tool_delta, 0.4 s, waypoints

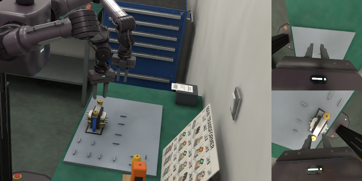R -66 819 1506, 0 100 0, -89 0 -45, 36. L 27 828 1717, 0 100 0, 99 0 -11, 24. Base. Camera 975, 5 46 89, 99 -12 0

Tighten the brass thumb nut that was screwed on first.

R513508501500501414500 L500500500 B500500500
